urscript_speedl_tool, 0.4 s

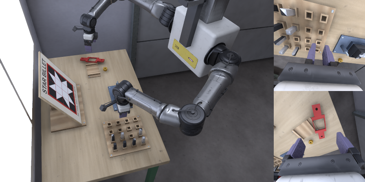R -237 895 1179, 0 100 0, 11 0 99, 94. L -11 926 673, 0 100 1, -28 -1 96, 23. Camera 1034, 5 75 66, 100 -7 0

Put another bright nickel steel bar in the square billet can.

speedl(in_tool([0.000, 0.000, 0.000, 0.00, 0.00, 0.00]), a=5) # right
rq_move(0) # right
speedl(in_tool([0.044, -0.193, 0.028, 0.00, 0.00, 0.00]), a=5) # left
rq_move(192) # left
